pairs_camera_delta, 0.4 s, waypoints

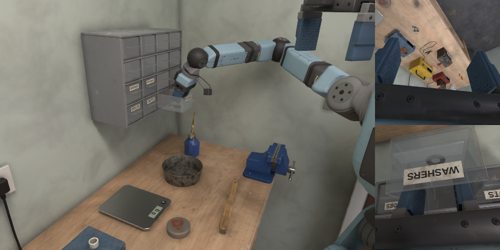R -33 -113 1057, -40 75 52, -44 35 -83, 40. L 222 -121 413, -2 92 40, 32 38 -87, 94. Camera 671, 2 -92 -39

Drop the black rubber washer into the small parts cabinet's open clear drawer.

R: position x=+17 y=-52 z=-37 rotation rx=+0.0 ry=+0.0 rz=+0.0 | L: position x=+0 y=+0 z=+0
